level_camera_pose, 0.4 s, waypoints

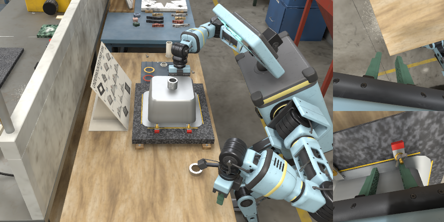R 100 997 1417, 2 98 -21, 100 -1 3, 44. L 215 886 640, -1 100 0, 50 0 87, 31. Base. Camera 1076, 2 63 77, 100 -3 0
R525749604502598479600499503044 L554721410499600500550500587031 B500500500

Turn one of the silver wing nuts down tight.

R525743612503598480600498505029 L553722410500600500550500587031
